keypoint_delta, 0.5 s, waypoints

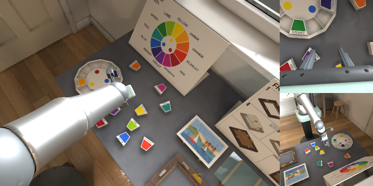R -54 703 297, 1 94 35, 90 -16 41, 58. Camera 771, 3 91 42, 100 -3 0

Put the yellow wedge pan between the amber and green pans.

R603524467461488484458513494
